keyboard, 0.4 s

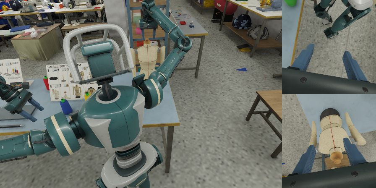R 27 410 1090, -1 97 24, -100 0 -2, 60. L -528 551 559, 45 89 0, -1 1 -100, 62. Base. Camera 906, -3 63 77, 100 5 0

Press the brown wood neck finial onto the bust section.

esc
